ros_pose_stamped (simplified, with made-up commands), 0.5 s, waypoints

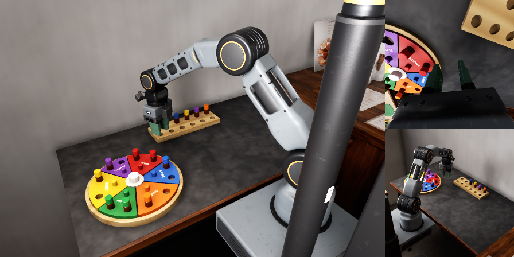R 537 197 107, 0 1 -100, 48 -88 -1, 34. Base. Camera -251 493 621, 74 -41 -53, -50 -87 -3
pose: {position: {x: 0.5374, y: 0.1969, z: 0.1074}, orientation: {x: -0.969, y: -0.245, z: 0.000, w: 0.003}}
gripper: {position: 0.0344}
base: {forward: 0.0000, left: 0.0000, turn_left: 0.000}

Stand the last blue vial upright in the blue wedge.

pose: {position: {x: 0.6783, y: 0.0628, z: 0.0917}, orientation: {x: -0.975, y: -0.220, z: 0.001, w: 0.001}}
gripper: {position: 0.0353}
base: {forward: 0.0002, left: 0.0000, turn_left: 0.000}
